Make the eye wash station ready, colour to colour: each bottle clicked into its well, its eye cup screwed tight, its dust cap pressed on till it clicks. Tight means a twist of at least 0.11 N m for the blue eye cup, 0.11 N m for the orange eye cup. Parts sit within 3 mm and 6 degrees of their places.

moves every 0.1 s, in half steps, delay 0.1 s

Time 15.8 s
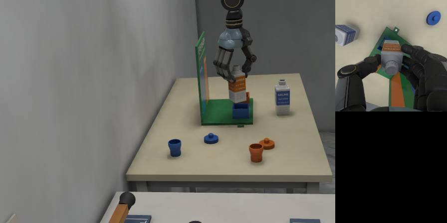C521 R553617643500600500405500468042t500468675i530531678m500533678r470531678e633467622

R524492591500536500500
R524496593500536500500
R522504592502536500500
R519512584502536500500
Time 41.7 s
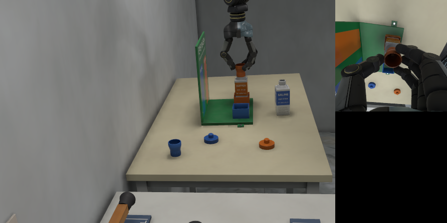C521 R561619677500600500598500480037t500473676i530518676m500533679r470518676e614481600

R505506503500584498500
R504506501500570498500
R505506503500544500500
hold
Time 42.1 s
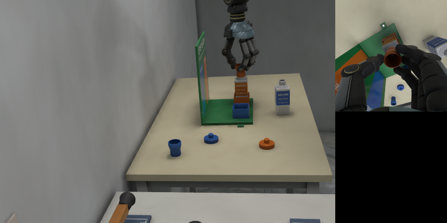C521 R561619678500600499572500431037t500472676i530518676m500533679r470518676e610485596

hold
R504498501500500500500
R504492501500498500500
hold
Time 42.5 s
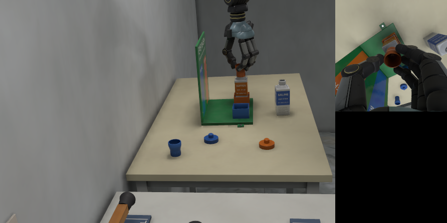C521 R561619678500600500571500429038t500472676i530518676m500533680r470518676e610485595

hold
Rt500510497m500487497
Rt500504499m500496499
Rt500499500m500501500
Ri500501500r500501500
R502496500t500499500i500502500m500501500r500502500
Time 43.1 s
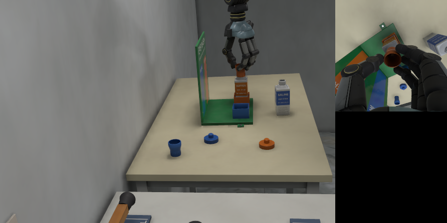C521 R561618678500600500571500430041t500470676i530518676m500535680r470518676e610485595

hold
Rt500498499i500504500m500503499r500504500
Rt500494499i500510501m500505499r500510501
Rt500489499i500515502m500506499r500515502
